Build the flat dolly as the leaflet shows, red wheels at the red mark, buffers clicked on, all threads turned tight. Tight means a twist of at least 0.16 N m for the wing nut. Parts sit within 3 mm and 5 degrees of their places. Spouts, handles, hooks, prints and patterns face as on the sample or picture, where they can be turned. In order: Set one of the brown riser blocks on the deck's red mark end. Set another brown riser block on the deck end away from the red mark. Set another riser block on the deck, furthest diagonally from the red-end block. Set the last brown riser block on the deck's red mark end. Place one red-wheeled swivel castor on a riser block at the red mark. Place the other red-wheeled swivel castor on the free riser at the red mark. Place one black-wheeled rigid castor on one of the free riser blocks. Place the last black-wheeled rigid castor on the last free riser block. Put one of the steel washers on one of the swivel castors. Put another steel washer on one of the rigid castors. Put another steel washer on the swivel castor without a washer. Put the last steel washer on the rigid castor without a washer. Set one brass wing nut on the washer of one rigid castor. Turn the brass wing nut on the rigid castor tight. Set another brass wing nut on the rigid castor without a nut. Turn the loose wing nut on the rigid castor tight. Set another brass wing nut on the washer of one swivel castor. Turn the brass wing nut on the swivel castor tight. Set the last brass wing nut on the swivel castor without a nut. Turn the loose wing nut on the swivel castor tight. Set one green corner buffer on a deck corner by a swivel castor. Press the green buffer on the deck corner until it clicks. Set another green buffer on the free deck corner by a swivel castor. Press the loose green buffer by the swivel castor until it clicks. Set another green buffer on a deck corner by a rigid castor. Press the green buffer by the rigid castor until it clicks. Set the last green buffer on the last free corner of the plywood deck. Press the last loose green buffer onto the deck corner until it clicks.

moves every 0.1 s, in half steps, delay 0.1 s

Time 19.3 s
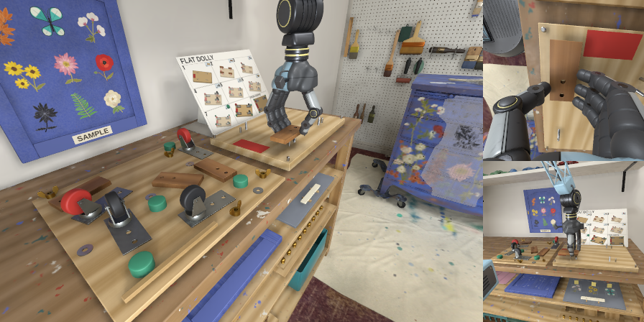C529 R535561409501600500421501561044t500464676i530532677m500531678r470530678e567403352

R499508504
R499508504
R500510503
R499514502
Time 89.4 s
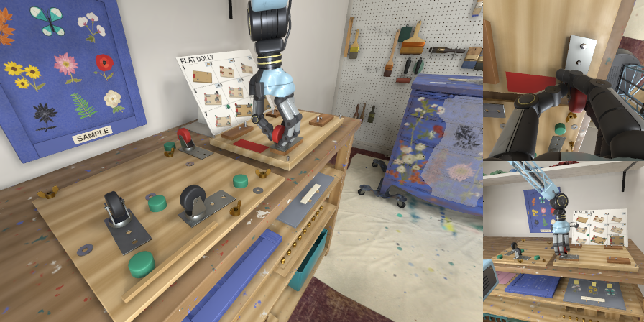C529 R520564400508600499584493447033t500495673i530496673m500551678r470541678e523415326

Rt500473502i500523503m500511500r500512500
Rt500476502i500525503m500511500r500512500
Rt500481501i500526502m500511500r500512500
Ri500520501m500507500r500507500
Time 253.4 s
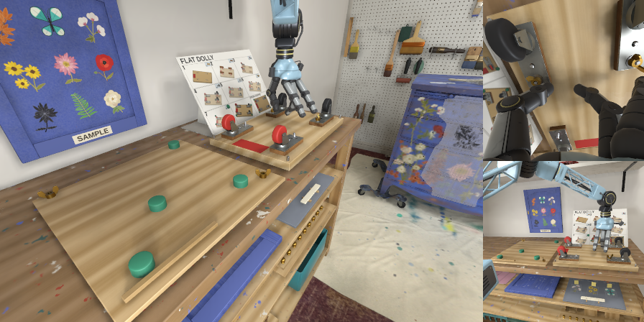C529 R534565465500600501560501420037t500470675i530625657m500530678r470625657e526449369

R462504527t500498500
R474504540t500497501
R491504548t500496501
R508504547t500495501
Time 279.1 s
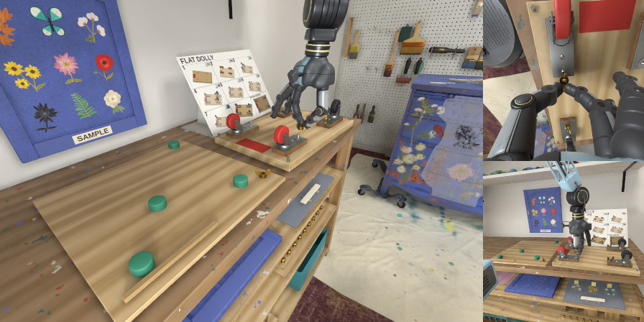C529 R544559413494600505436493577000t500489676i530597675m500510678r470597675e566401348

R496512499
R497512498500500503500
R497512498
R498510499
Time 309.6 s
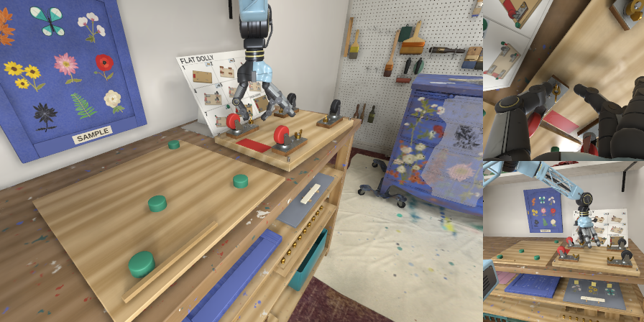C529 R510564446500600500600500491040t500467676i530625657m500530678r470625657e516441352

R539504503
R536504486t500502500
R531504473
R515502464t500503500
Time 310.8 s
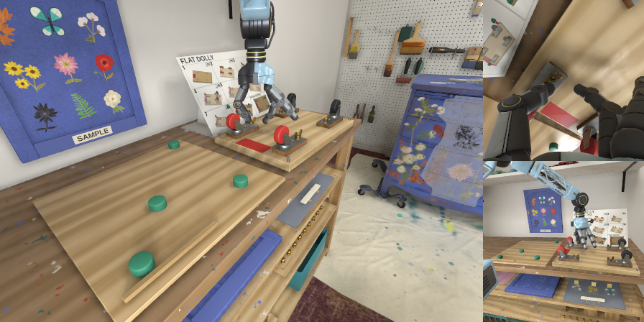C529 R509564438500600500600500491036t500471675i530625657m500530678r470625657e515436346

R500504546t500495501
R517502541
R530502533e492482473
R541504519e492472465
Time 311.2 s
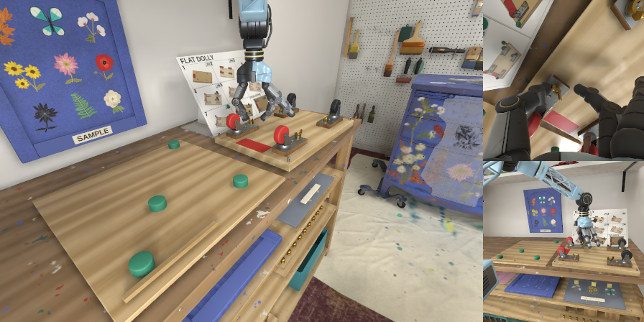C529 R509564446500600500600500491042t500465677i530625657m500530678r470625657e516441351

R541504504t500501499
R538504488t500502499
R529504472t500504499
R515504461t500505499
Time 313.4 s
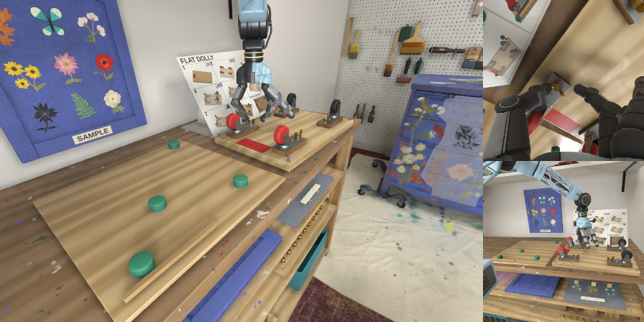C529 R508564443500600500600500491041t500466676i530625657m500530678r470625657e515440350

R523504526
R534504524t500502499
R542504510t500503499
R539504493
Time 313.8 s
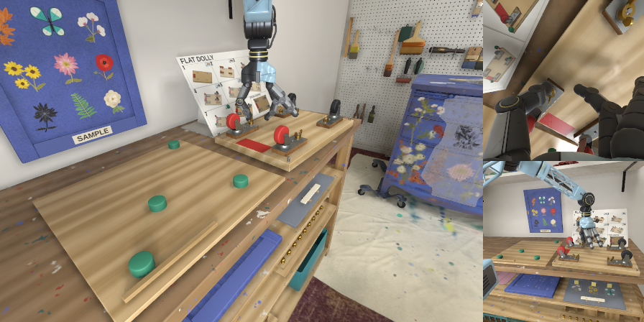C529 R513564447500600500600500491041t500465676i530625657m500530678r470625657e517441353

R532504476t500504499e485454434
R520502468e481454426
R502502462t500504499e479454422
R488502462
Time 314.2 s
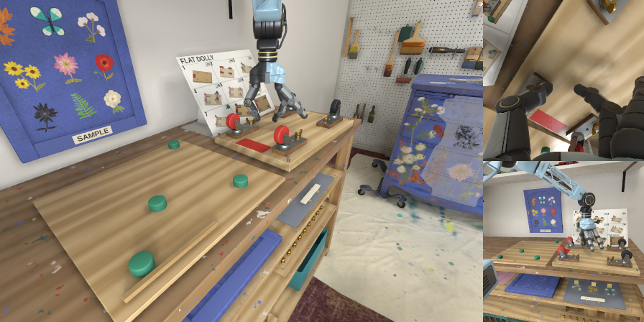C529 R518564442499600500600501490039t500468675i530625657m500530678r470625657e518437351

R475504470t500501500
R464504482
R457504499t500497501
R456504513
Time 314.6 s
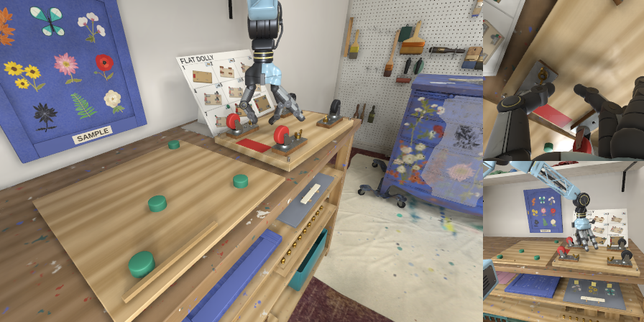C529 R512564436500600500600500490035t500472675i530625657m500530678r470625657e516435346

R464504526t500495501
R476504537t500494502
R492504543t500494502
R508504545
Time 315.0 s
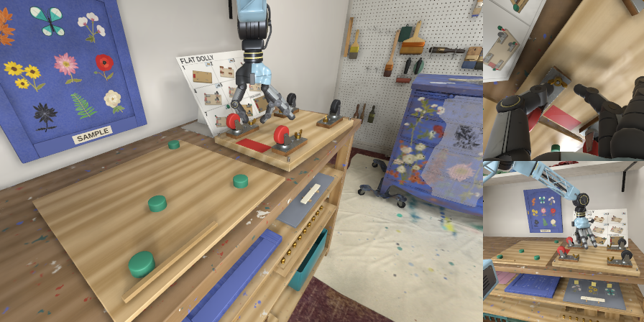C529 R507564441500600500600500491039t500468676i530625657m500530678r470625657e514439348

R524504536
R532504527t500499500
R540502513t500501499
R540502499t500502499
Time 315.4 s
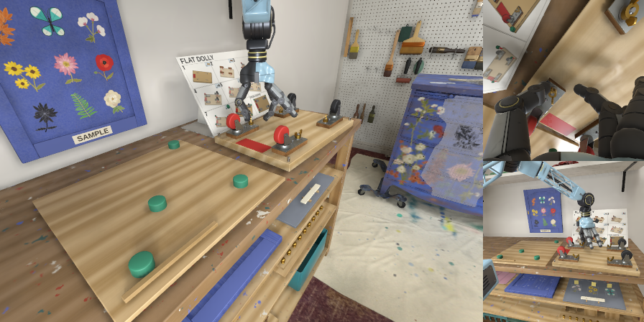C529 R513565447500600500600500491044t500463677i530625657m500530678r470625657e517441354

R534504482t500504499
R525504471t500505499
R511504464t500506499
R495504458t500505499
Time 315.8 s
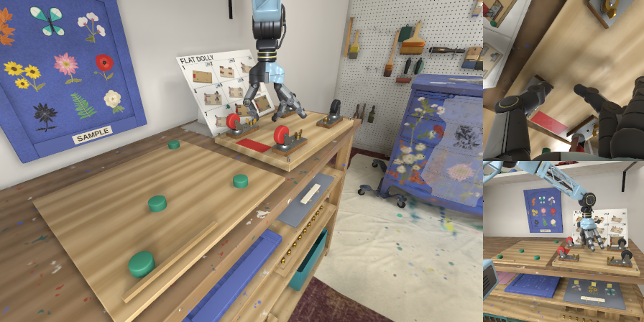C529 R518565443499600500600501490042t500465676i530625657m500530678r470625657e519438352

R479504463t500504499
R467504474
R459504489e466484430
R454504502t500498500
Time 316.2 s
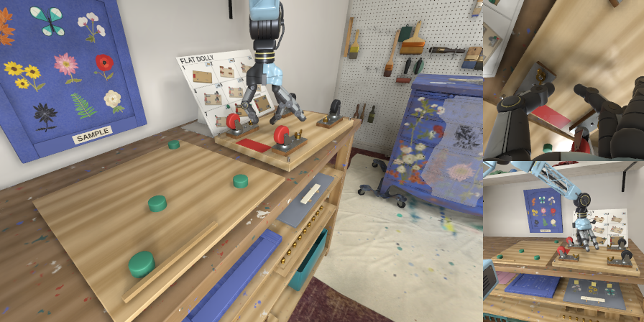C529 R514564436500600500600500490035t500472675i530625657m500530678r470625657e516435346

R460504519t500496501
R468504531t500495501
R484504537t500494501
R495504535500498500500t500495501
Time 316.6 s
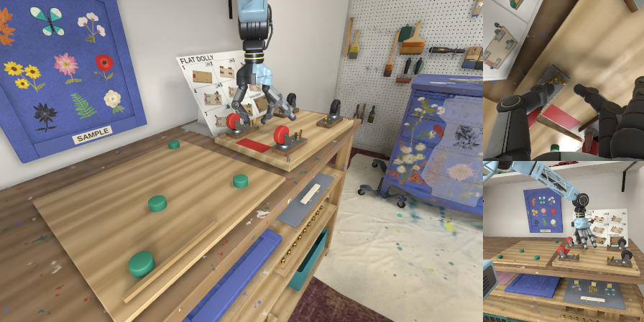C529 R507565440500600500600500491037t500470675i530625657m500530678r470625657e514439347

R504502525500488500500t500496501
R505504513500480500500
R500504507500484500500
R499504504
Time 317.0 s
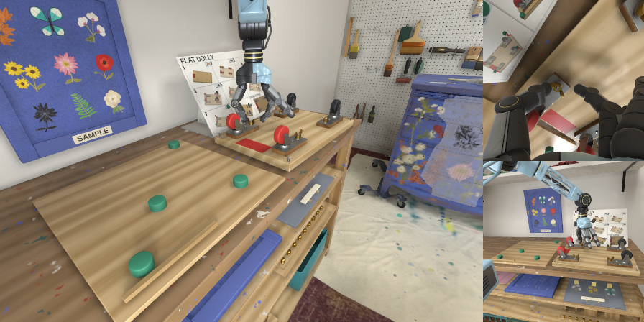C529 R508565444500600500600500500042t500465676i530625657m500530678r470625657e516440351

Rt500501500
R500502503500500500500t500502500
Rt500501500m500498500
R499504502500502500500m500495500
R496504499500504500500m500492500
R493504500500504500500m500490500
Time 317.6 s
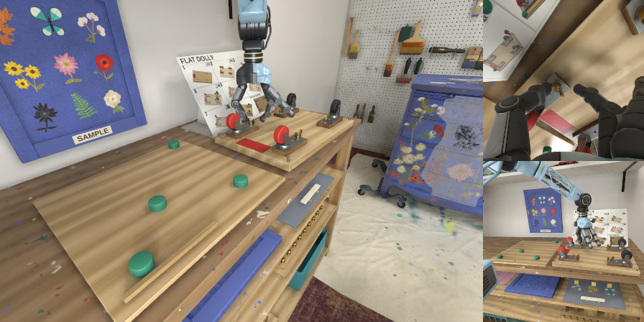C529 R508565444500600500600500501040t500466676i530625657m500529678r470625657e516440351

R492504501500504500500t500508498i500498502m500492497r500499501
R492504501500506500500t500518496i500493506m500482493r500496504
R493504500500506500500t500503500i500501500m500499501r500500499
R493504500500504500500m500504503r500501499
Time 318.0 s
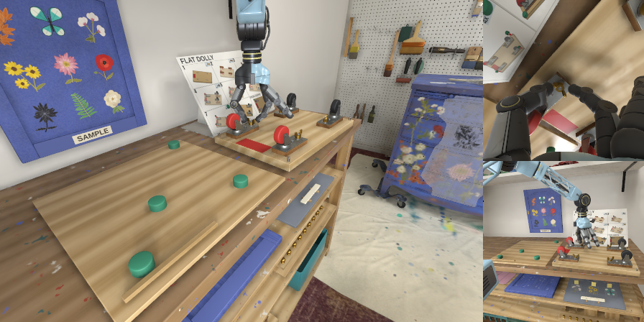C529 R506565443500600500600500497016t500474675i530621660m500513674r470623659e515441350

R494506501500504500500t500504499i500499500m500496499r500499500
R493506500500504500500t500518494i500492506m500476489r500493506
R493504500500508500500t500524491i500492506m500467483
R494502501500522500500t500496502i500504497m500507503r500504497
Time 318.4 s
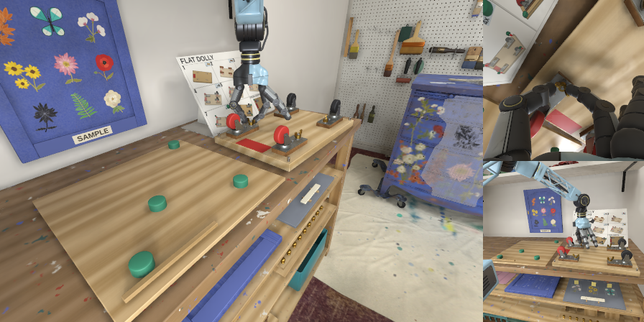C529 R505565443500600500600500494007t500480673i530619661m500510674r470620661e514441349

R492504504500538500500t500499501i500504497m500496499r500503498
R494504505500548500500t500504499i500497503m500486494r500497502
R498506503499548502500t500509497i500492506m500482493r500492506
R496506502500544503500t500507497m500485493r500492506
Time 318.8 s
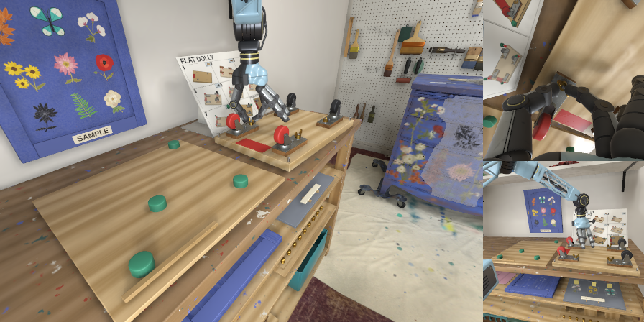C529 R505565442501600500596499471007t500481673i530621660m500511675r470621660e512443348

R495506504500540500500t500503498i500492506m500489495r500492506
R495506504500536500500t500501499i500492505m500493497r500492505e468492441
R495506504500532500500t500499501i500492505m500496499r500492505
R495506504500530503500i500492505r500492505
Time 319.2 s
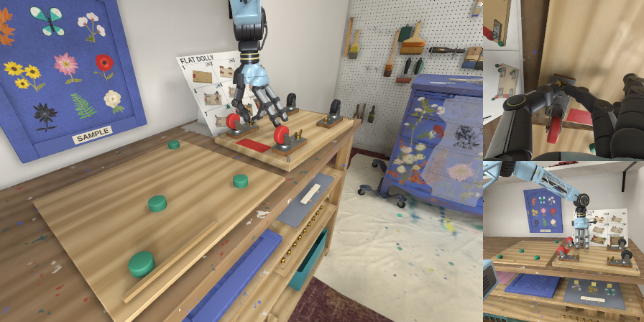C529 R505565442501600500584499445006t500482673i530610668m500511675r470610668e509446347

R495506504500526503500t500501500i500492505m500494498r500492505
R496506502499518502500i500492504r500492504
R496508502500512500500t500501499i500494503m500494498r500495502
R496508502500510500500i500496502m500495498r500497501
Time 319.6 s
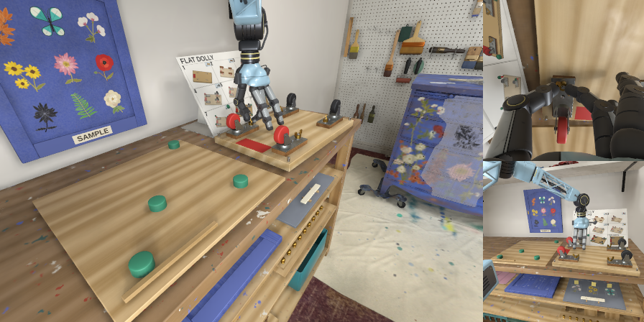C529 R505565442500600500573500432009t500480674i530601674m500512676r470601674e508447346

R496506502500510500500i500496502m500496499r500496501
R495506504500510500500t500503499i500497501m500493498
R495506504500510500500t500505498m500490496
R502504501500498500500t500506498m500488495
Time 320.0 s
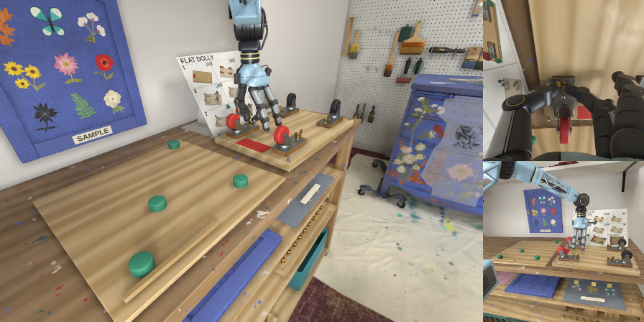C529 R505565442500600500569500427010t500479674i530595676m500513676r470595676e507448346

hold
Rm500489496
hold
hold
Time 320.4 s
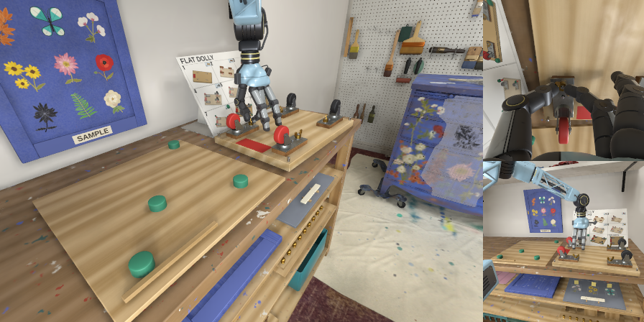C529 R505565442500600500570500428008t500479674i530595676m500511675r470594676e508447346

R500504503500486500500t500504499m500494498
R499502504500472500500t500501500m500499500
R499496504500478500500t500499500m500501500
R500488503
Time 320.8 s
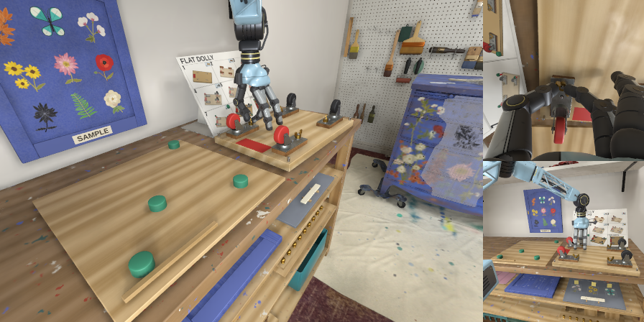C529 R505565442500600500578500438008t500479674i530595676m500511676r470594676e509446346

R499478502t500498500m500502500
R499476502t500498500m500502500
R499482504t500494501i500514493m500510501r500513494
R499488504t500490501i500517491m500515502r500517491
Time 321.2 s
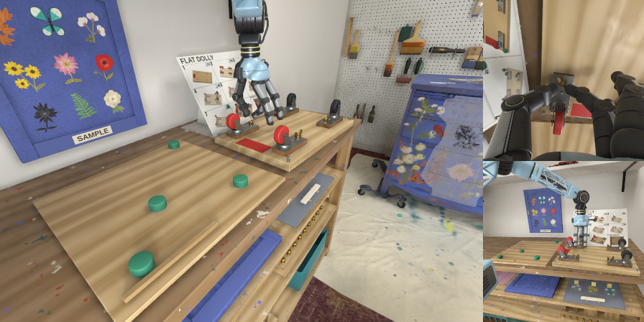C529 R505560442500600500579500438012t500477674i530595676m500513676r470595676e510443345

R496482502t500487501i500517490m500517502r500521488
R487470498t500485501i500516489m500516502r500518488
R470458491t500486501i500514490m500514501r500513490
R450452484497498500500t500491500i500510492r500508493
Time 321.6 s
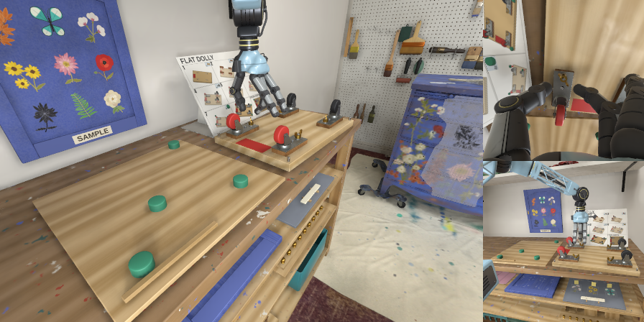C529 R504555442500600501579500438044t500464676i530616664m500531678r470619662e510441344

R424456476t500496500i500505495
R402466468500496500500t500499500i500502498r500505496e463480406
R387484463500496500500t500501500i500503497
R379500457500496500500i500503497
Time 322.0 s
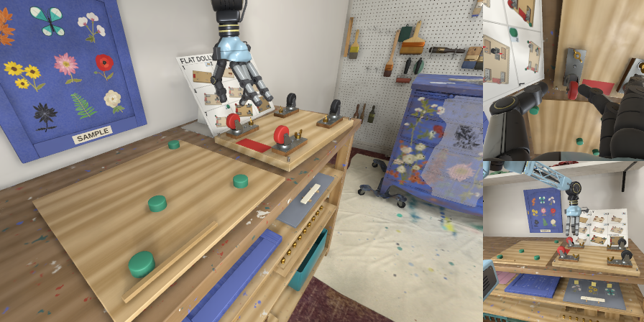C529 R487546436500600500580500440057t500458676i530620661m500538678r470620661e508439337

R378522458500496500500i500505496r500504496
R376536457500496500500i500503497
R379552460499496502500
R387564463499496502500i500505496r500504496
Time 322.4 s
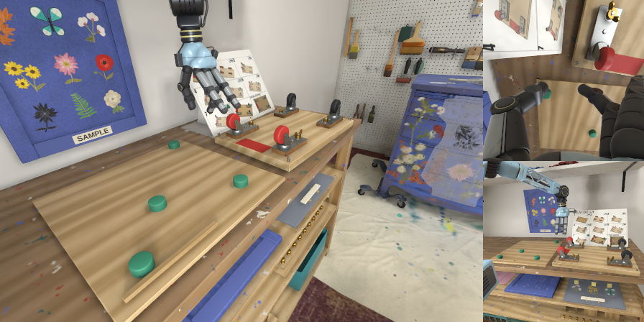C529 R462550426501600500581499442056t500459676i530620661m500538678r470622659e501445330

R404570470500496503500i500505496r500503497e455546442
R422566475
R448554483r500505496
R473540493
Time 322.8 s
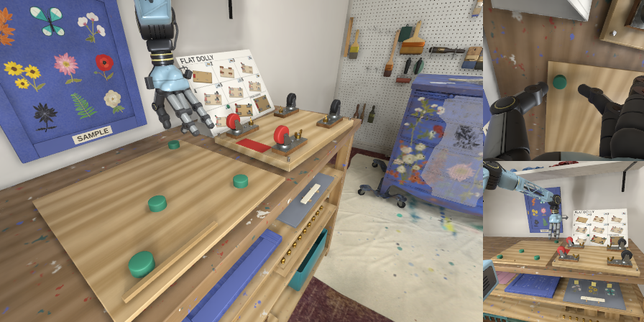C529 R442564419500600500583500444056t500459676i530624658m500538678r470622660e493459327

R488528499r500504497
R496516502r500501499
R500506503500498500500
Rr500499501
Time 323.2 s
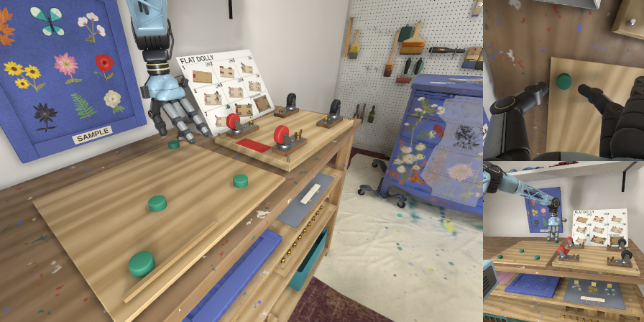C529 R441568418500600500583500444056t500459676i530624657m500538678r470625657e492460328

Rr500501499
hold
R500506503t500502500m500498500r500501499
R500514503t500505500m500495500
R499522502
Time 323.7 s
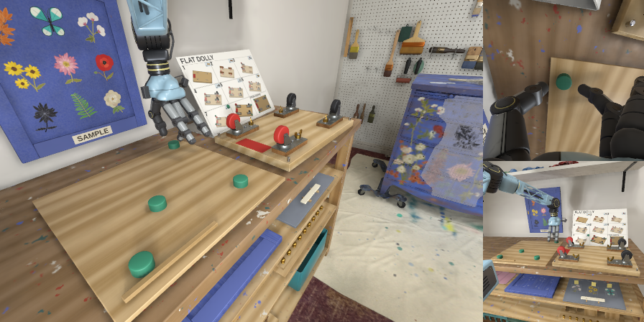C529 R441568418500600500583500444053t500460676i530624657m500537678r470623658e492461328

R499528502t500505500m500495500
R499532502t500505500m500495500
R500528503t500505500m500495500
R500522503t500505500m500495500
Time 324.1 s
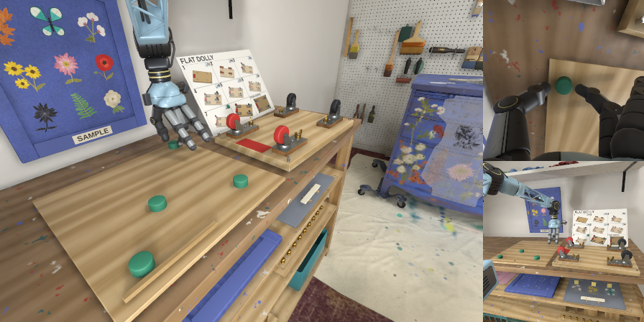C529 R441573418500600500583500444043t500465676i530624657m500532678r470623658e492463328

Rt500505500m500495500
Rt500505500m500495500
Rt500505500m500495500
Rt500501500m500499500
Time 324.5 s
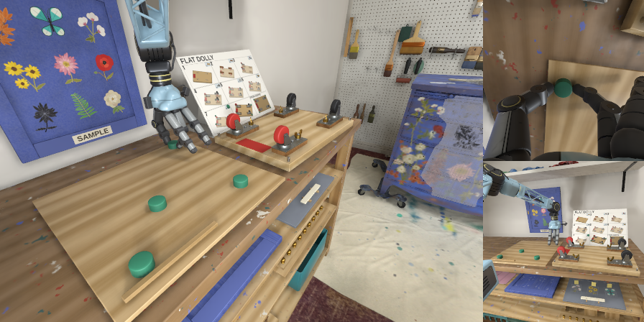C529 R441575418500600500583500444033t500471676i530624657m500527678r470623658e491464329

Rt500504499i500499501m500492498r500500499
Rt500508497i500495504m500486495r500496503
Rt500511496i500492506m500481493r500493506
Ri500492506m500483494r500493506
Rt500511497i500492506m500482494r500494504
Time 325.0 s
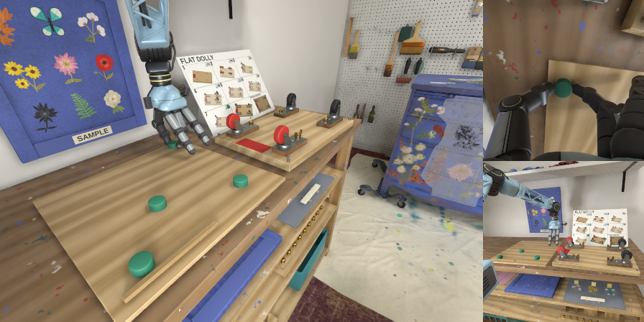C529 R441575418500600500583500444031t500471675i530620661m500525678r470616664e491464329

Ri500492505r500495504
Ri500492505r500495503
Ri500492505r500494504
Ri500492505r500495503
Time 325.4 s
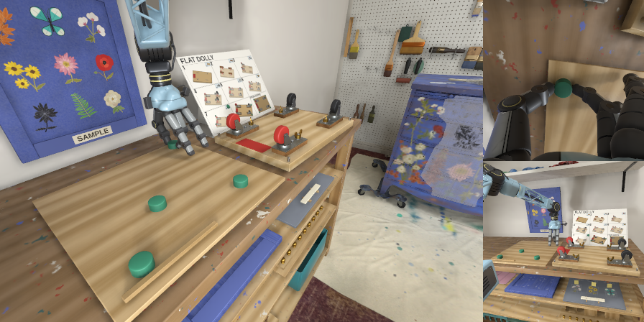C529 R441575418500600500583500444030t500471675i530610668m500525678r470610669e491464329

R499496502i500492505r500495503
R502490501i500492504
R506488499i500491504r500497502
R513490495500496500500
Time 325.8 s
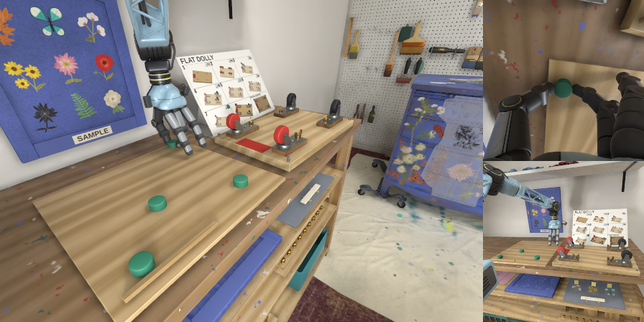C529 R441573418500600500583500444030t500471675i530600674m500525678r470604673e492462328

R534478487500492500500
R558460477498486499500e503426422
R587436463497480500500r500501499e517398409
R605424454498476499500
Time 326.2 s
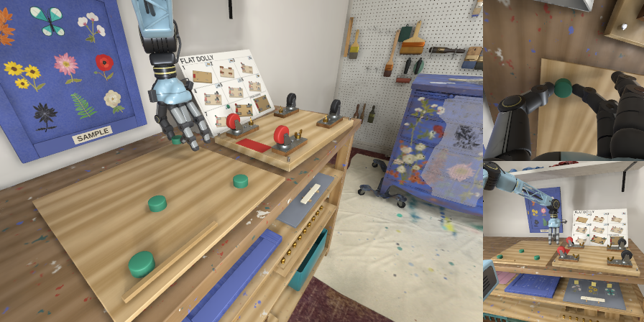C529 R448568415500600500586500449030t500471675i530595676m500525678r470602674e493455324

R618418450498474499500
R620418447497474498500r500498501
R623428447497472498500
R628440446498470496500
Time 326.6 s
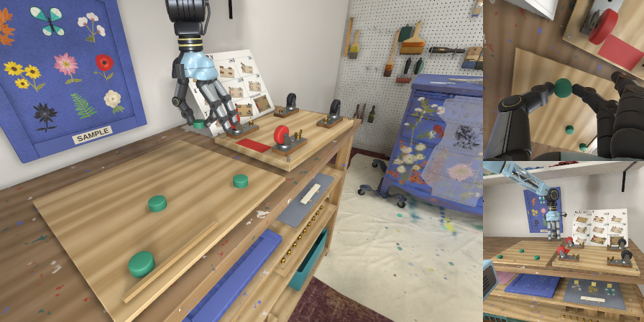C529 R470551405499600500594501466030t500471675i530595676m500525678r470603673e504431314

R632460444498470496500e572400411
R632480444498470496500
R632500444498470496500
R631514445498470496500
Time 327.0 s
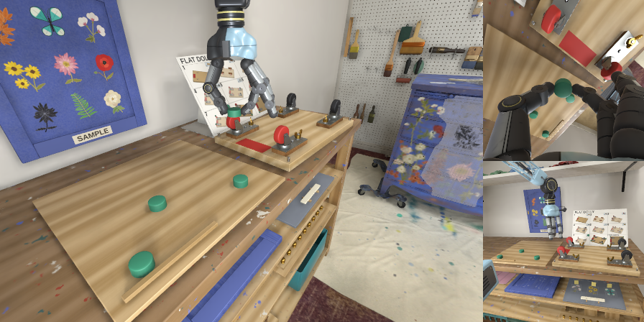C529 R497542393499600500599501486030t500471675i530595676m500525678r470601674e520411306

R620530450498472496500
R603548457498476496500
R578562469498482496500
R551568482497488498500
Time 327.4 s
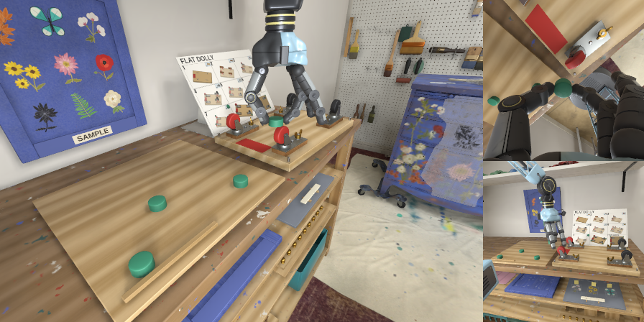C529 R524548381500600499600500508030t500471675i530595676m500525678r470601674e534400307

R527564492
R510554500
R502538501
R499524502501500498500
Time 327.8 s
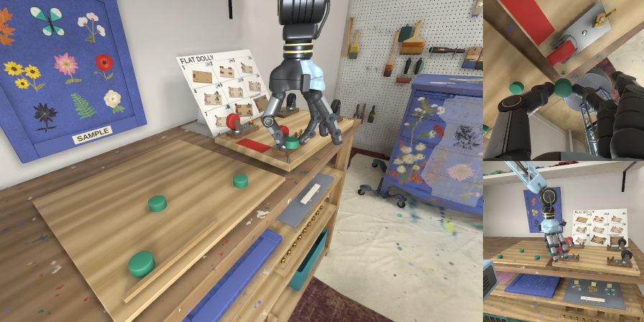C529 R529559379501600498599500512030t500471675i530595676m500525678r470601674e532403313

hold
hold
R500504503
hold
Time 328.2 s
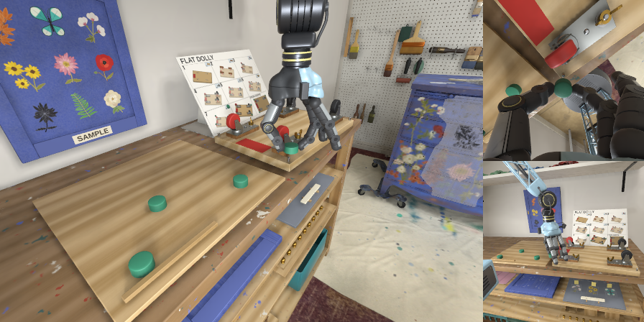C529 R529561379501600498599499512030t500471675i530595676m500525678r470601674e531404314

hold
R499506504
R500510507
R499514509
R499514509
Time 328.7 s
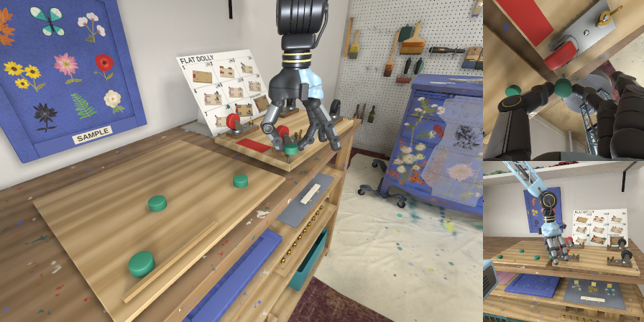C529 R529562379501600498599499512030t500471675i530595676m500525678r470601674e530405314

R501514508502500501500
R501514508
R501514508
R499514509
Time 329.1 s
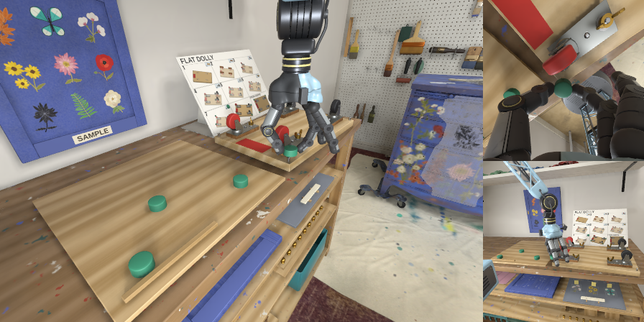C529 R529564381501600499599500512030t500471675i530595676m500525678r470601674e529406317

R499514509
R500512507
R500512507
R499510504500500503500
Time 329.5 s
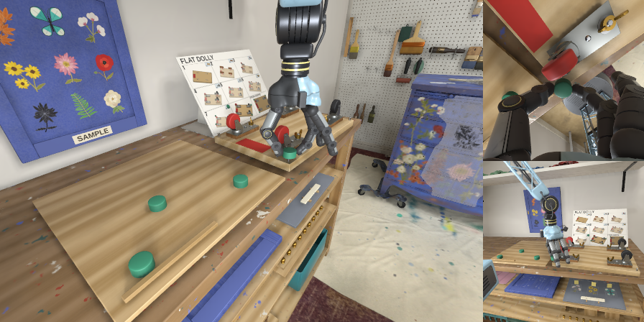C529 R528566382501600499599500512030t500471675i530595676m500525678r470601674e529407318

R500510503
R500510503500500500500
R500512503
R500514503
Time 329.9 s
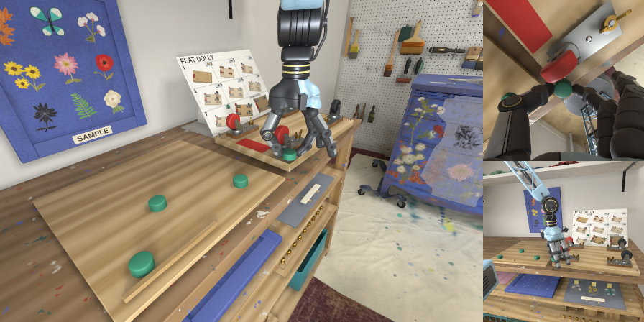C529 R528568382500600499599500512030t500471675i530595676m500525678r470601674e529407320

R500516503e487494452
R500516503
R500514503
hold
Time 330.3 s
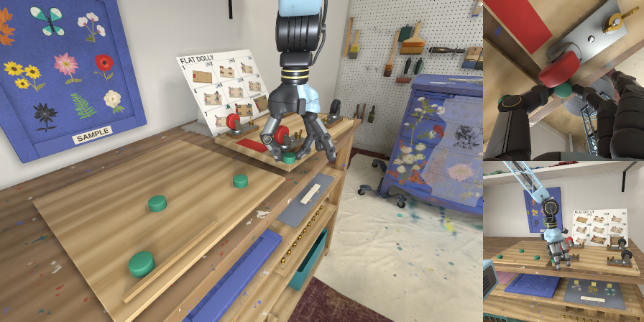C529 R528570382500600499599500512030t500471675i530595676m500525678r470601674e527409321

hold
Rm500485495r500499500
Rt500505499m500493498
Rt500499500m500499500r500501500
Rm500501500r500501500
Rt500499500
Rt500499500m500501500
